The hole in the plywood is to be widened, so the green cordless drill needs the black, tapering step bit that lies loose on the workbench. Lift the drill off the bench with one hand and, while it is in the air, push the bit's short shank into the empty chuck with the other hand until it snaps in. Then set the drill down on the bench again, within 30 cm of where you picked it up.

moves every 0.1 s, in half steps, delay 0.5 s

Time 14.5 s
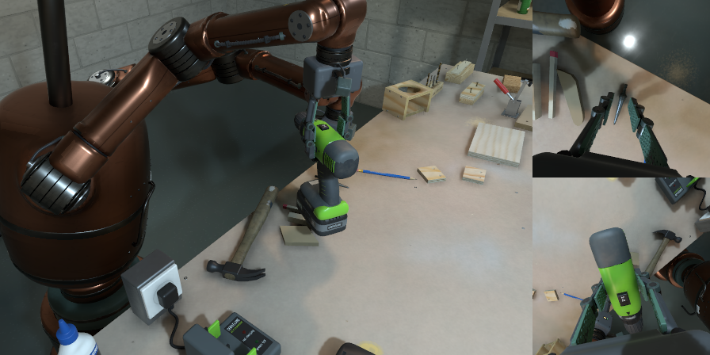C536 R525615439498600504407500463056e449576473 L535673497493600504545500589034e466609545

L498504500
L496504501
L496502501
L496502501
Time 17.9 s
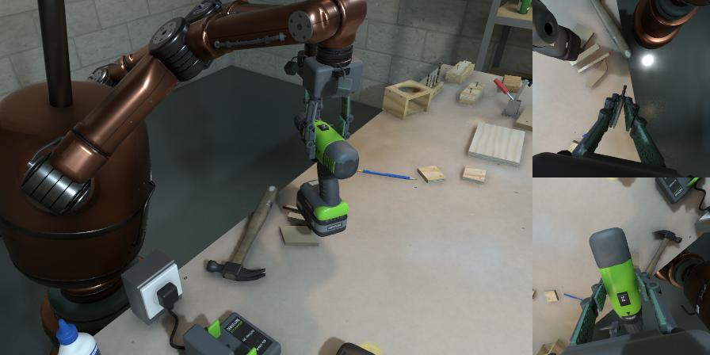C536 R525615438498600504407500463056e449576473 L521632495496600498451500587015e455582552

L452466488504402501500e459454489
L461470482502414502500e466462477
L477478470502434502500
L493484459500456500500
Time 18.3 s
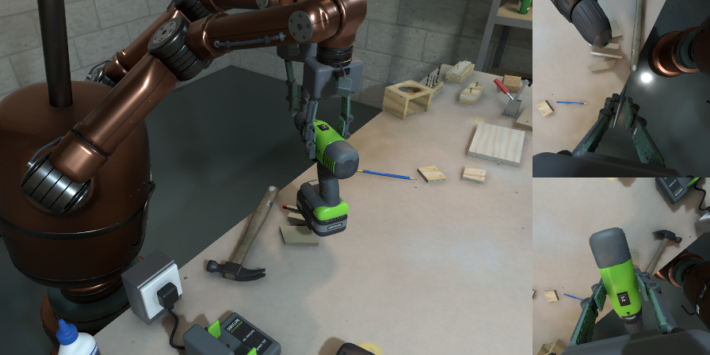C536 R525615438498600504407500463056e449576472 L512618494499600497409501541015e446570554

L506490452500476500500
L512494452500490500500
L512496462
L508498474
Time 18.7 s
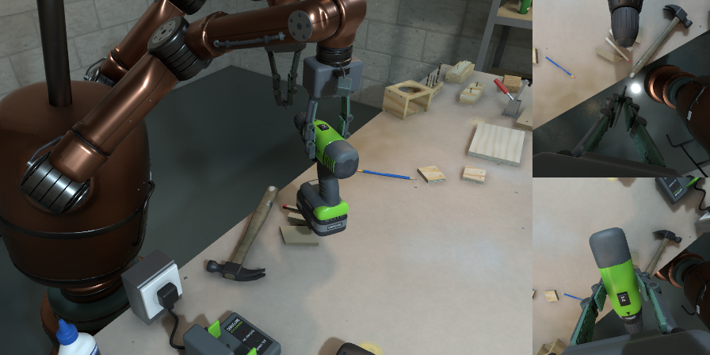C536 R524615439498600504407500463056e448576472 L504612492501600499401500483015e439561553

L503498487
L499498494
hold
hold
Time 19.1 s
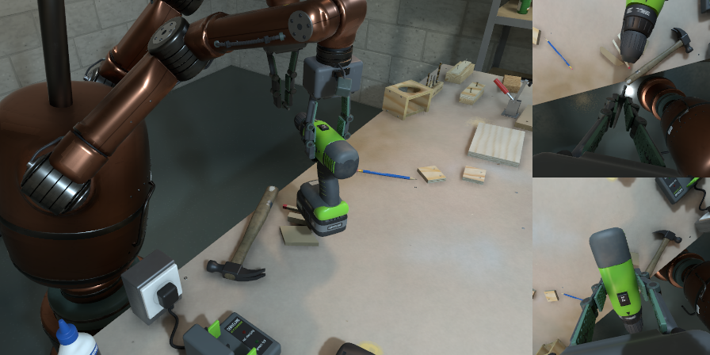C536 R525615438498600504407500463056e449576473 L504611485500600500407500464015e439561544

hold
hold
hold
L500498498
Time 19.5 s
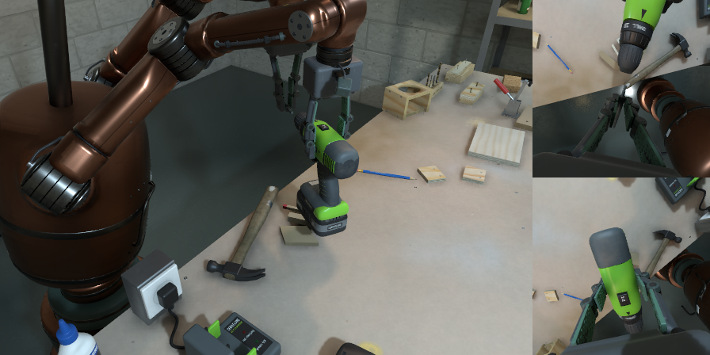C536 R525615439498600504407500463056e448576472 L506611481500600500407500464015e440562540

L503498495
L508498492
L511498487
L513498485
L511498483e504506470
L509496484
L505496485
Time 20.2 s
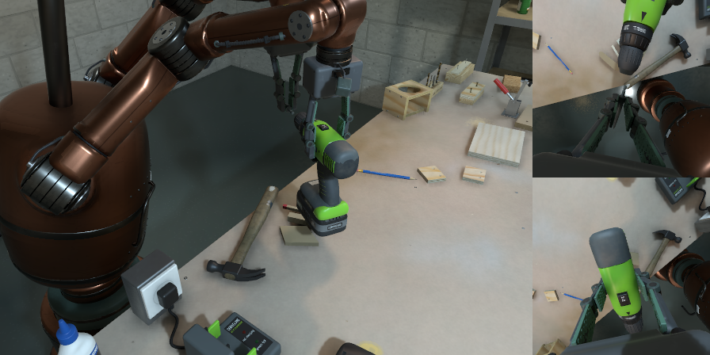C536 R525615438498600504407500463056e449576472 L506611481500600500407500464015e441563540

L505496485
L503498487
L502498489
L501498494
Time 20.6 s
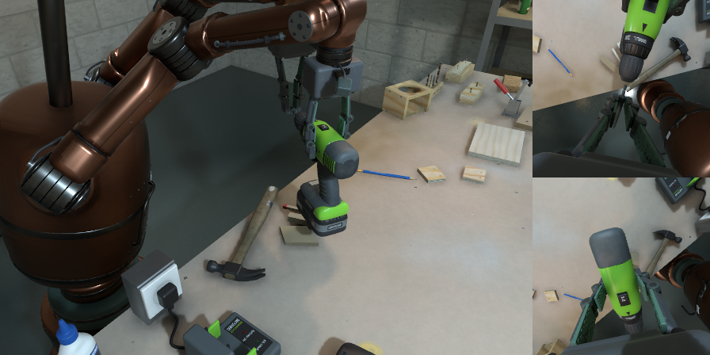C536 R525615438498600504407500463056e448576472 L509611478500600500407500464015e442565535

L499498496
hold
hold
hold
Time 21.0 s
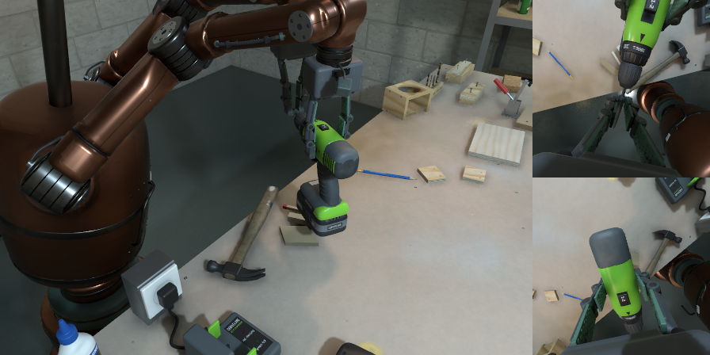C536 R525615438498600504407500463056e448576473 L510611476500600500407500464015e443566531

L497496497
L498496492
L503498485
L507498478
L508498474
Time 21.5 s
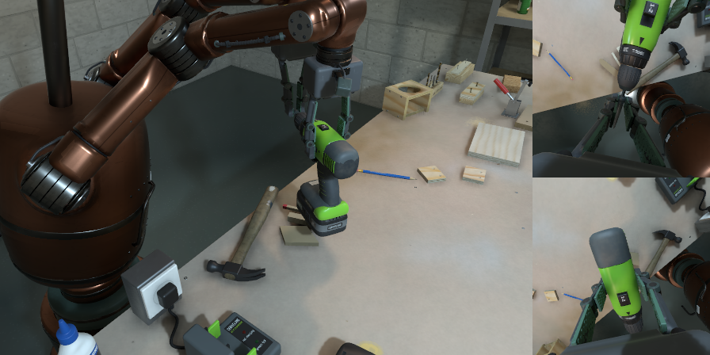C536 R525615438498600504407500463056e448576473 L510611475500600500407500464015e443566530

L508498472
L508498472
L505498476
L501496485
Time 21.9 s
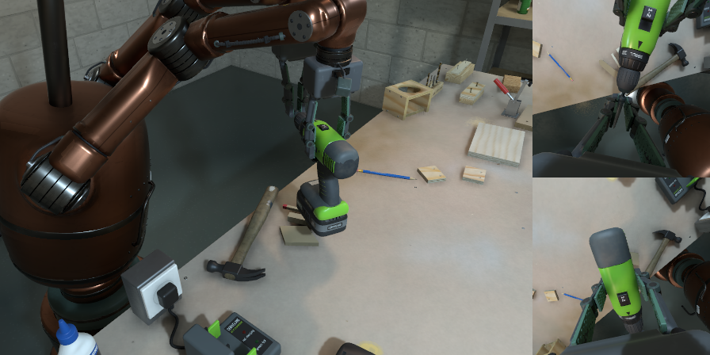C536 R525615438498600504407500463056e448576473 L511611473500600500407500464015e443567528

L499496494
L493496504
L489496513e492478539
R492488512502498500500 L487496517e491478541
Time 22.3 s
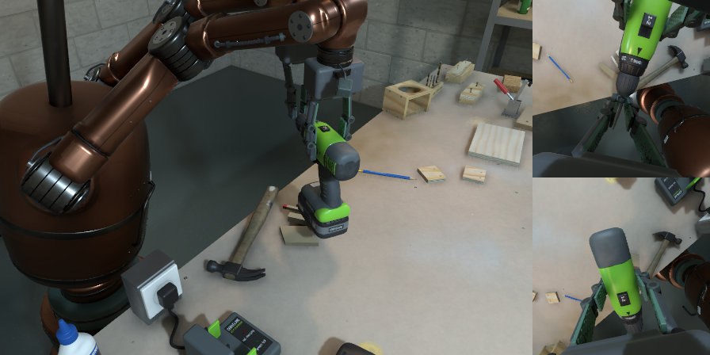C536 R525615437498600504407500464056e449576472 L512611470499600502407500463016e444570521

L487496517e491482533
L490498512
hold
L497498503
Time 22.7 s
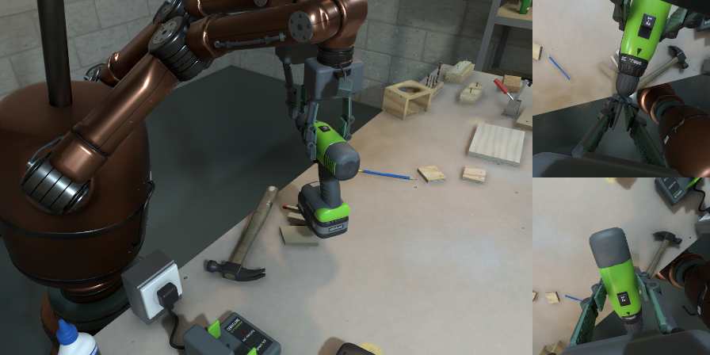C536 R525615437498600504407500464056e449576472 L512611470500600501407500464015e444570521

hold
hold
L496498501500500500510
L498498500500500500509
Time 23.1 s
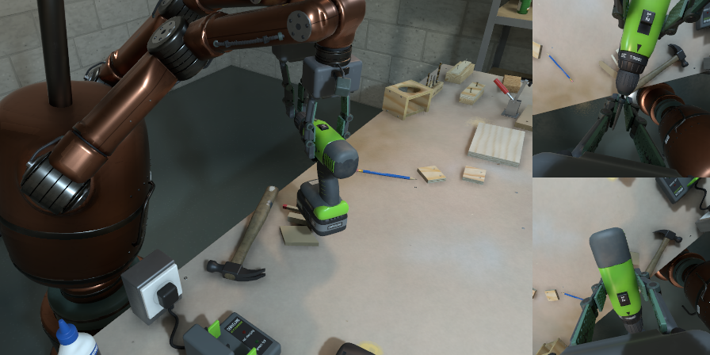C536 R525615439498600504407500463056e448576473 L511611473500600500407500464015e443567527

hold
hold
hold
hold
L495498505
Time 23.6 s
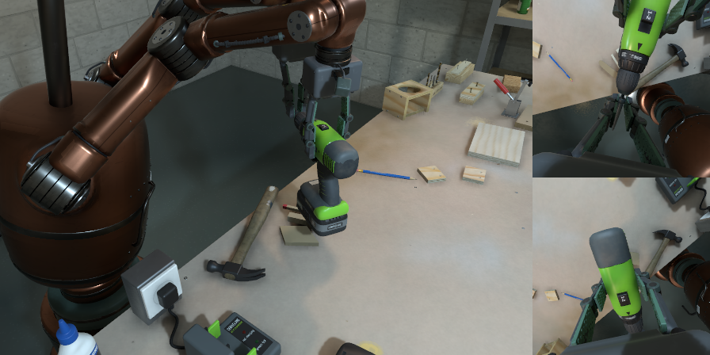C536 R525615439498600504407500463056e448576473 L511611473500600500407500464017e443567527

L490498512
L490500519
L488500519
L491500514
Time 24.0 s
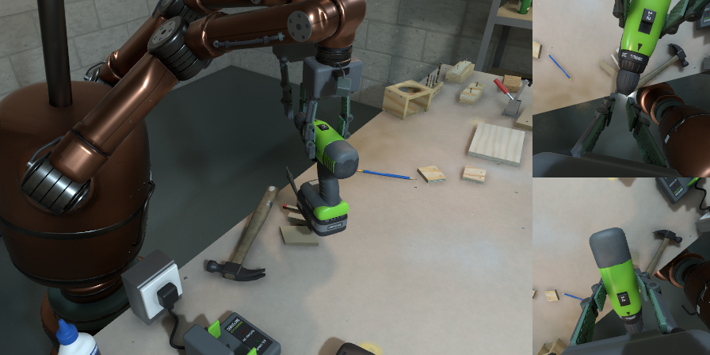C536 R525615439498600504407500463056e448576473 L511611473500600500407500464024e443567527

L494498508
hold
hold
L496498501500500500476
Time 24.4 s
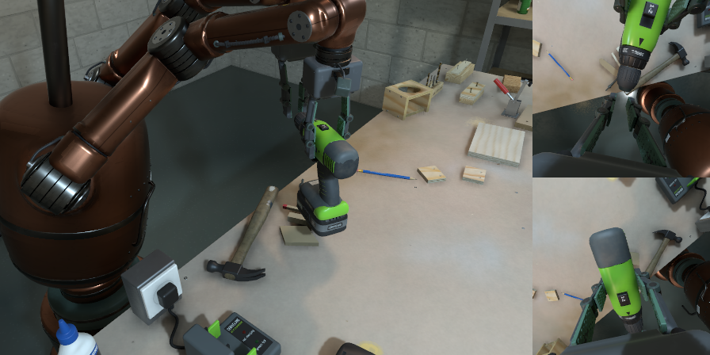C536 R525615439498600505407500463056e448576473 L510611475500600500407500464024e443566529

L496498501
hold
hold
hold
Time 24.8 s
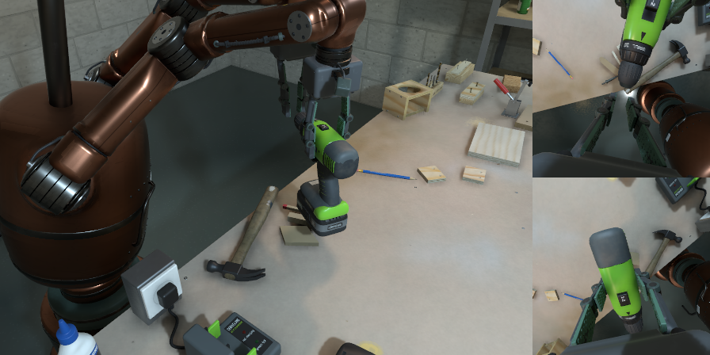C536 R525615438498600505407500463056e448576473 L510611476500600500407500464024e443566532

hold
hold
hold
R502490491 L497500505500492498500
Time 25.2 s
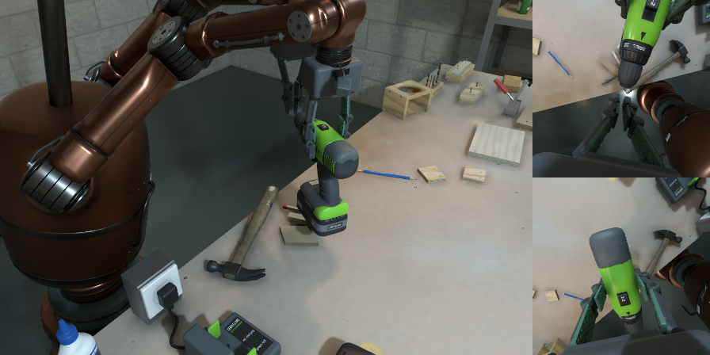C536 R525615439498600504407500463056e448576473 L510611476500600500407500464004e443566532

R506490482 L498506511500482498510
R516490464 L500514516498462498509e492488520
R525488447 L500526520498444498518e489486523
R534490431e534488433 L505540523498426498500e489486525
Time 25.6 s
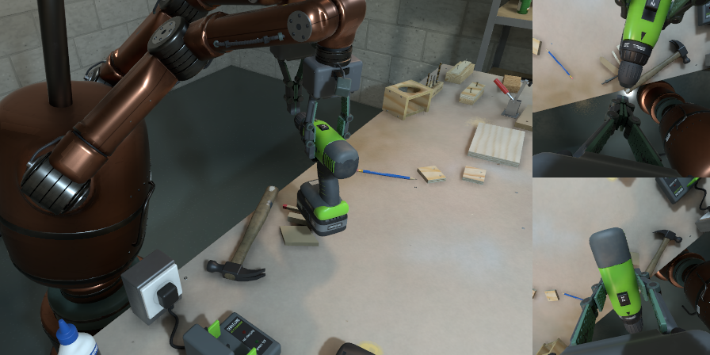C536 R525615439498600504407500463056e448576473 L510611476500600500407500464000e443566532

R536490424e531478419 L509554523498414498519e495494526
R534490433e524478425 L514566517497406497500e504504526
R525488447e519486438 L515574513497404497516e512512526
R515488468e510494461 L519578510497404497500
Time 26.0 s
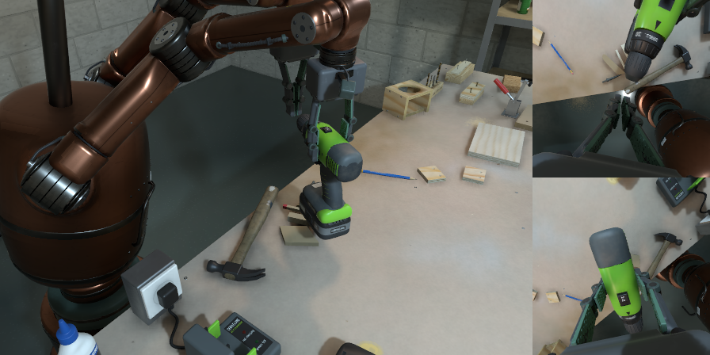C536 R526615435498600504407500463056e450576470 L510613478501600499413500451008e442565534

Re505496478 L519580510497404497517
L518580508499402496500
L518580506501402496515e512516491
L518580508501402496500e515518486
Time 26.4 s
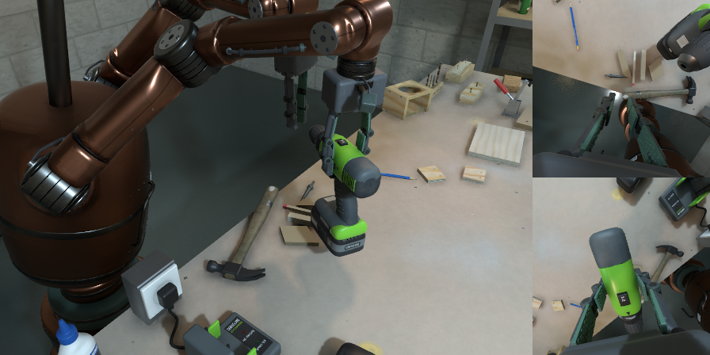C536 R533615422498600504407499463056e455573458 L512623481503600499447500415029e441563538

L520580508501404496514e514520480
L516580509501404496500e518524480
L513578505501406496500e518526480
L509572504501412496500e516524480
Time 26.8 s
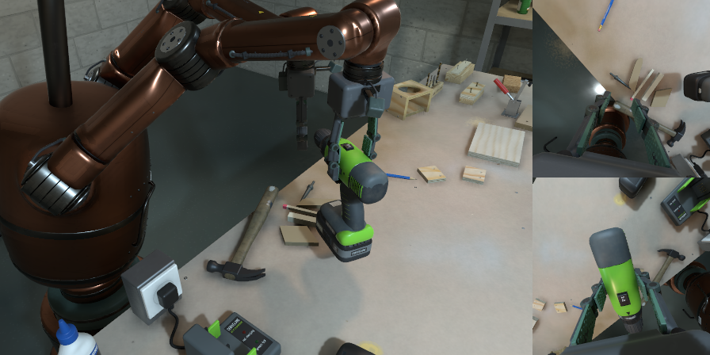C536 R534615420498600504407500463056e457573454 L516637482504600500502500400050e443565539

L505566503501422496500e519526485
L500548502502440498500e513522495
L498532500502458498500
L498516502
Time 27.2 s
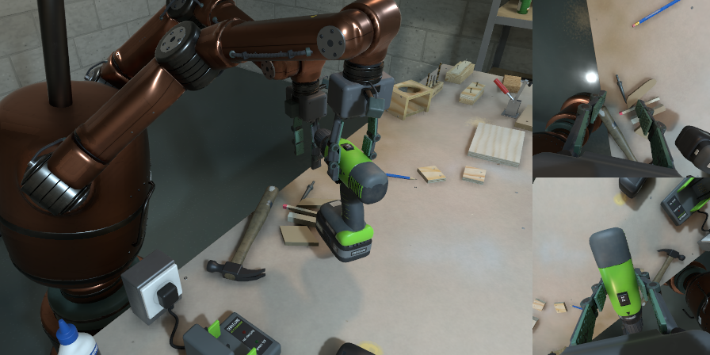C536 R534615419498600505407500463056e457573454 L520651483505600504556500417066e446569535

hold
hold
hold
hold
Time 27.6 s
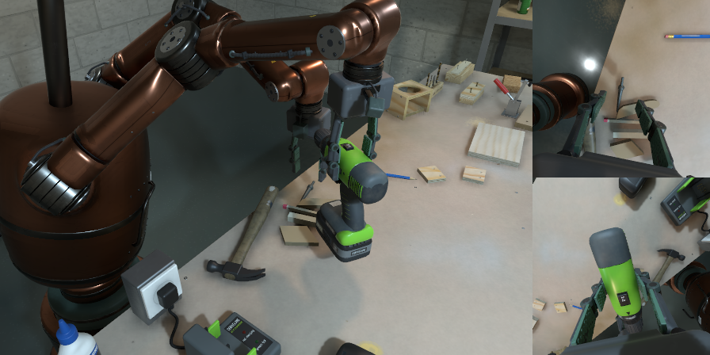C536 R534615419498600505407500463056e457573454 L521662484504600507586500449066e449574533

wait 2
L496498499500498500494
L496500499500498500488
L494506499
L494510499500500500489
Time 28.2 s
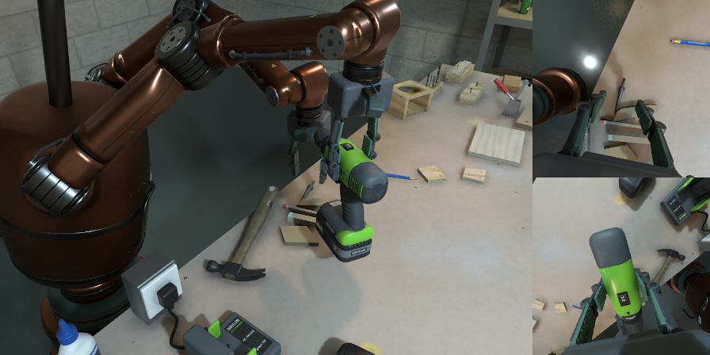C536 R534615420498600505407500463056e457573454 L521664484504600508589500454066e450575532

L494514501
L494514499500500500494
L494516499
L496516499500500498495
L496514501
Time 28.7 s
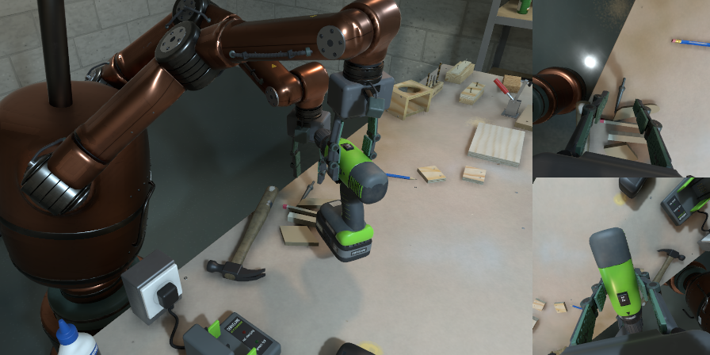C536 R534615419498600505407500463056e457573454 L521664484504600508589500455054e450575532

L496514501500500500496
L496514501
L498514500500500500497
L498514502
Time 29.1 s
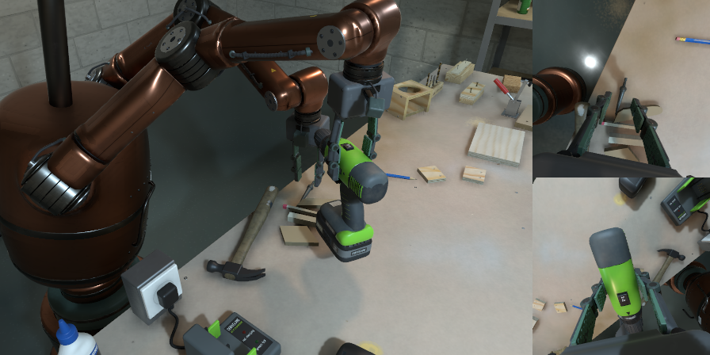C536 R534615420498600505407500463056e457573454 L520667484504600508589500455045e450575532

L498512502
L498512502
L498510500
L498508500
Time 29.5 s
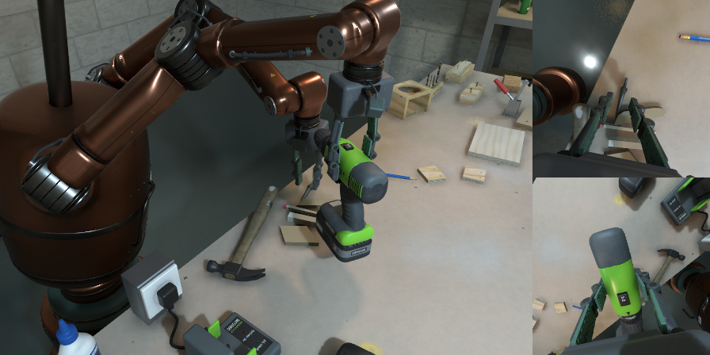C536 R534615420498600505407500463056e457573454 L520670484504600508589500455037e451576532

L496506501
L497504503
L497504503
L498504502
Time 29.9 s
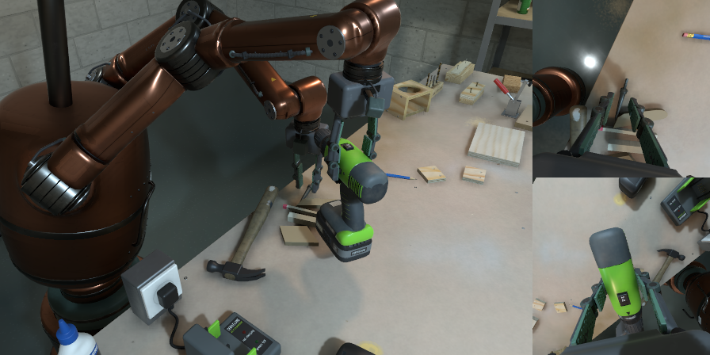C536 R534615420498600504407500463056e457573454 L520672484504600508589500455034e452577532

L498504500
L498504500
L498502500
L498502500
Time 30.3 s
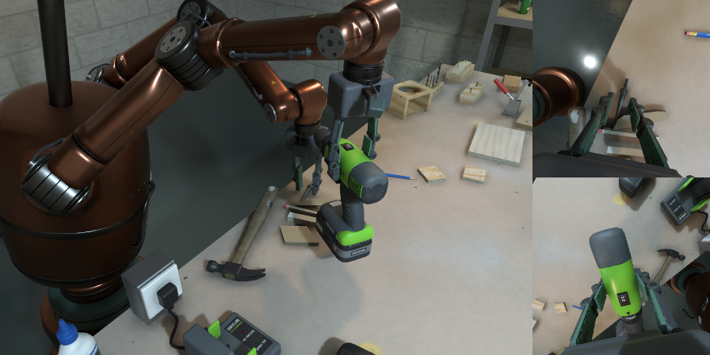C536 R534615420498600505407500463056e457573454 L520674484504600508589500455034e452578532

L498504500
Le499500496
L497502503
hold
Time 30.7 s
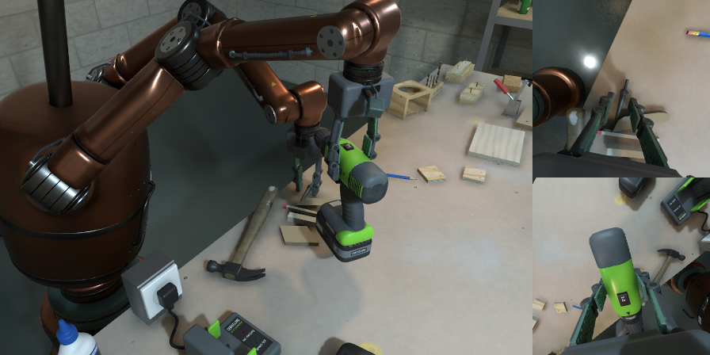C536 R534615420498600505407500463056e457573454 L520675484504600508589500455034e452578532

L497498503500500500466
hold
L498500500
hold
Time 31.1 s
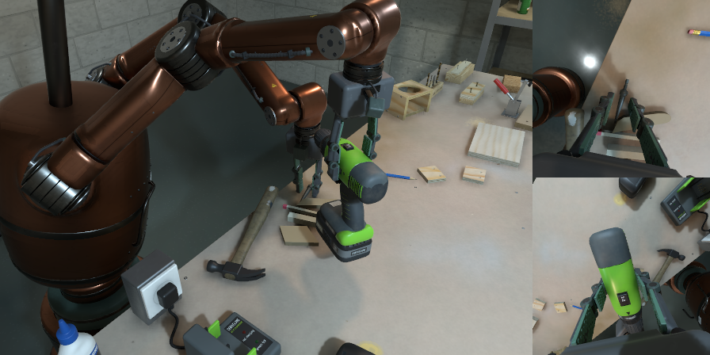C536 R534615420498600505407500463056e457573454 L520676484504600508589500455034e453579532

hold
hold
hold
hold
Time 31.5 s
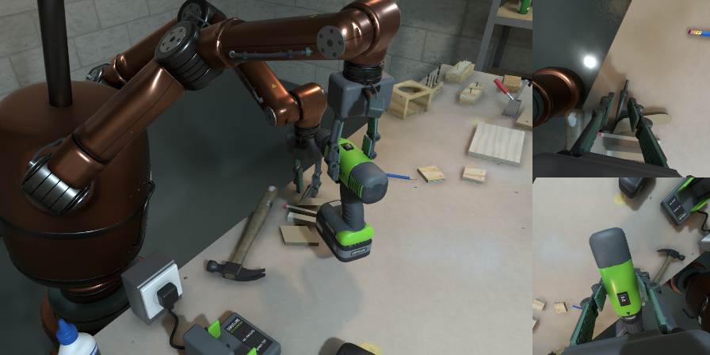C536 R534615420498600504407500463056e457573454 L520676484504600508589500455028e452579532

L497488503
L495476503
L491454506498504498500
L487434507498512500500e477466517
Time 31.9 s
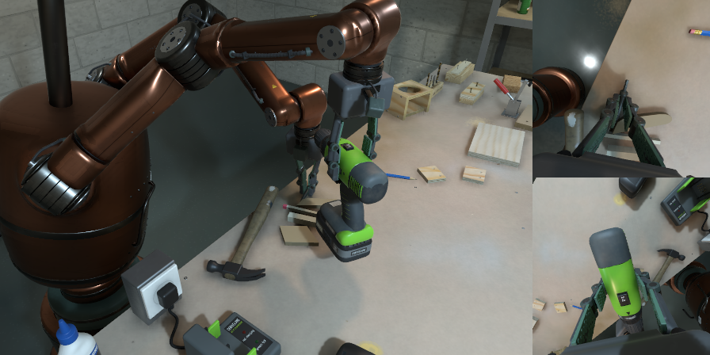C536 R534615420498600505407500463056e457573454 L520677484504600508589500455011e452579532

L484410510498528500500
L480396513500544502500
L476386512500568502500
R496488501 L472386514498586502500e474466557
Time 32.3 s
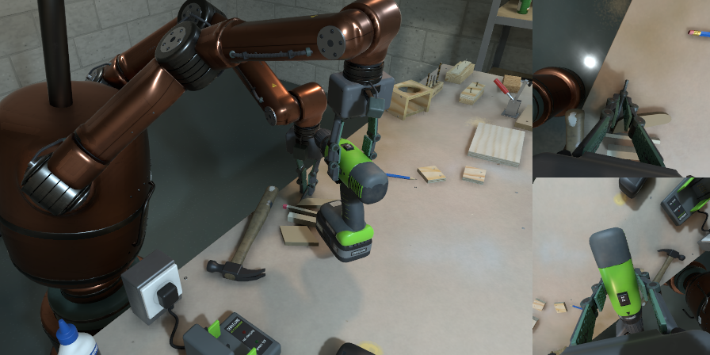C536 R534615419498600505407500463056e457573454 L520675484504600508589500455011e452578532

L470384513498598502500e476472559
L470382513499604504500e479480554
R493488506 L468386513501606504500e485488551
R491488514 L470390513501606504500e488492539
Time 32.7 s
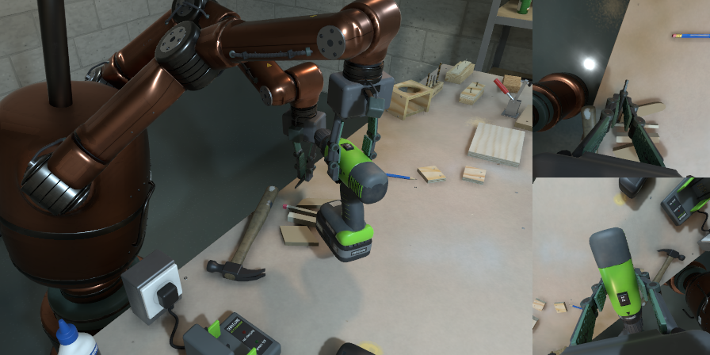C536 R534615419498600505407500463056e457573454 L518662485505600506582499443011e448572537

R483490526 L470400513501606504500e493496532
R478488538 L470412513501606506500e495500526
R474490547 L468428513501606506500e501504522
R473490551 L468440513503606505500e502506518
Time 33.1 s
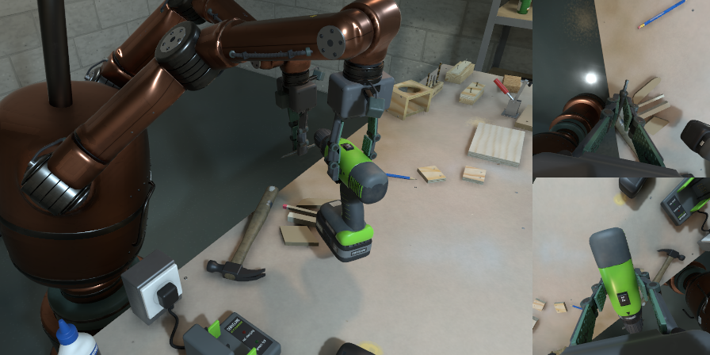C536 R534615420498600504407500463056e457573454 L514643488507600502541499409011e444567547

R471490554 L470448511503606503500e504508518
R471488554 L471452508503602503500e505508511
R472488547 L478458501502588502500
R474490541 L486466491502572502500
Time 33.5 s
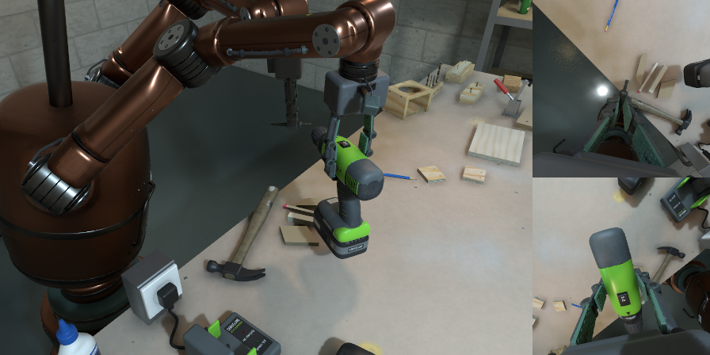C536 R533615423499600505407500463056e455573457 L509625490505600499480500402011e442565554

R482490531 L495478479502550502500
R488490519 L504486470502530500500
R492490510 L506494472502514500500
L505496478
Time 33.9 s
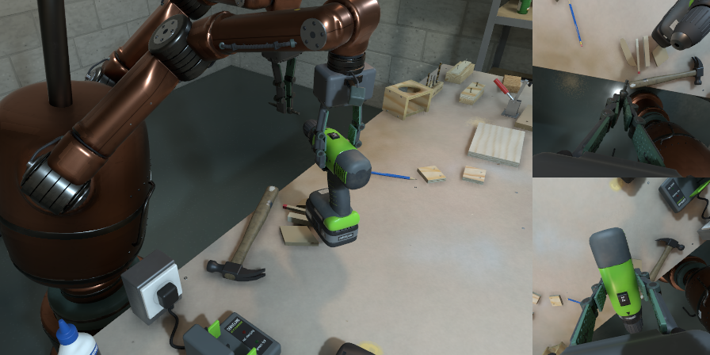C536 R529615432499600505407500463056e451572465 L504616492502600499426500433011e443566557

hold
hold
L498498498
hold
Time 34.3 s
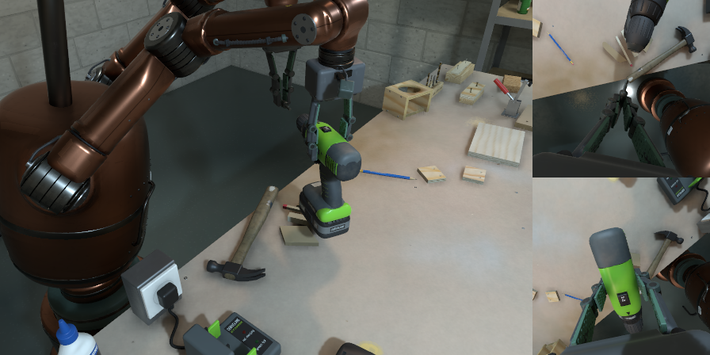C536 R526616438498600504407500463056e448573471 L503612489500600499408500462011e445568554

hold
hold
hold
L498498498
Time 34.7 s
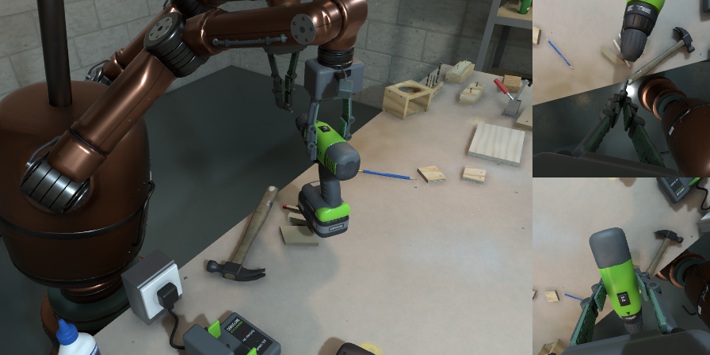C536 R525616438498600505407500463056e447573471 L504611486500600500407500464011e446569550

L501498496
L508498490
L513498485
L515500482
L514500480500500498500
L510500481
L509498484
L507498484e499500478
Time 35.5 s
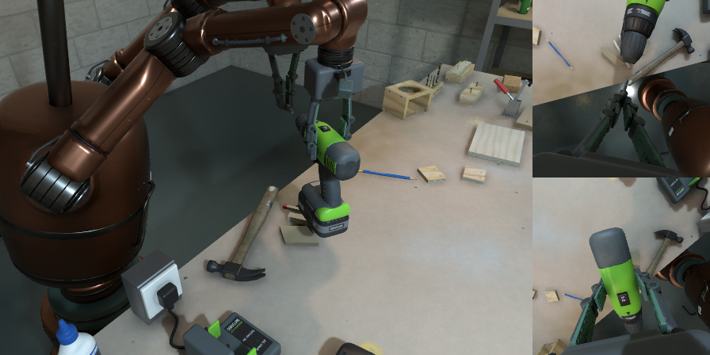C536 R525616438498600504407500463056e447573471 L505612485500600500407500464011e446569549

L505496487
L503496487
L501496487
L502498489
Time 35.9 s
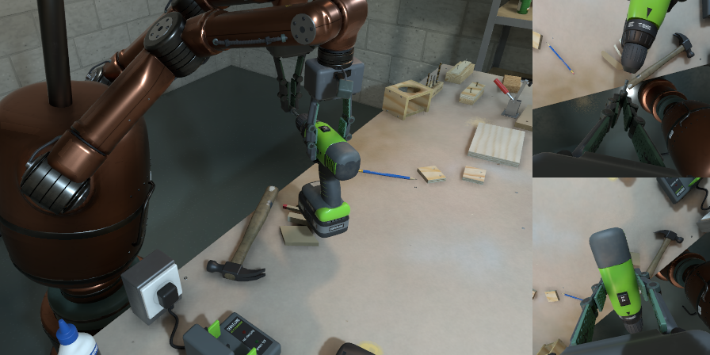C536 R525616438498600504407500463056e447573471 L508612482501600500407500464011e447570544

hold
L499498496
hold
hold
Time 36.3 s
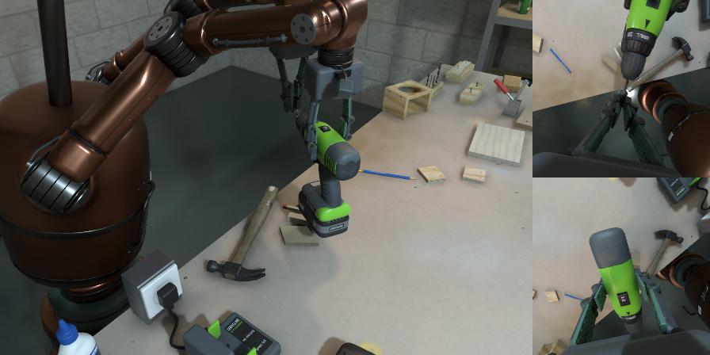C536 R525616438498600504407500463056e447573471 L509612479501600500407501464011e448570540

hold
L497498497
L499498494
L501498487
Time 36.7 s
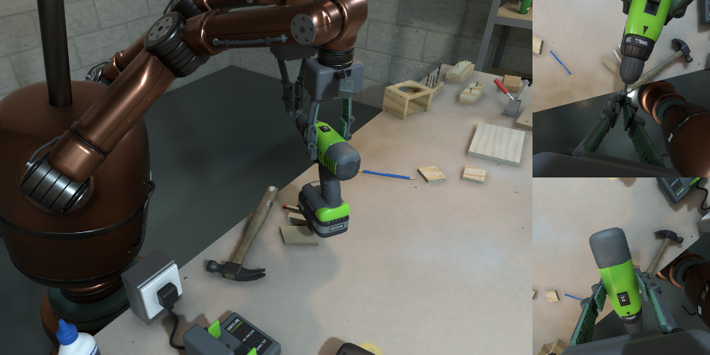C536 R525616438498600504407500463056e447573471 L510612478501600500407501464011e448571538

L504496481
L507496476
L508498474
R496488501 L508498474
L508498470
R492488512502498502500 L508498472
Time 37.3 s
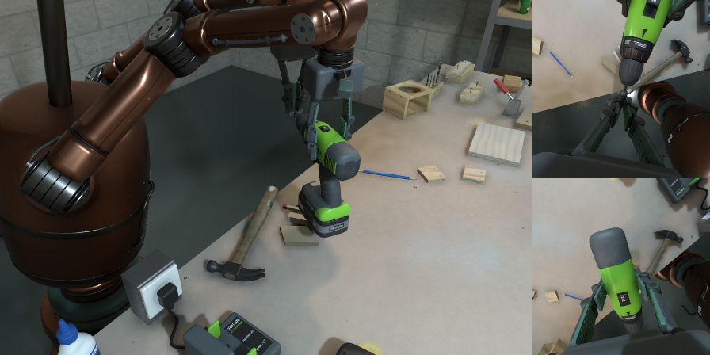C536 R525616438498600504407500463056e447573471 L510612477501600500407501464011e448571537

L506496472
hold
hold
hold
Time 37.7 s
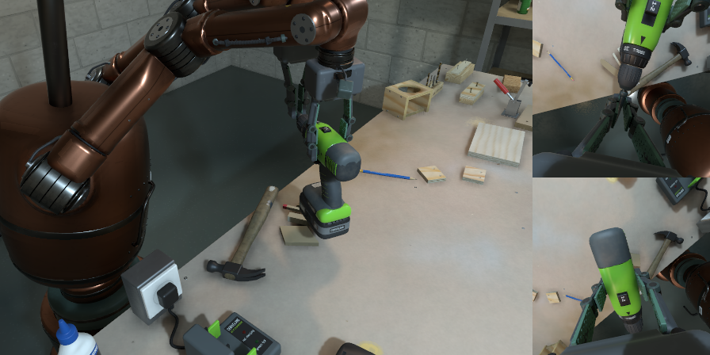C536 R526616437499600504407500464056e448573471 L512612474500600501407500464011e448573531

hold
L499498488
L497498495
L491498506
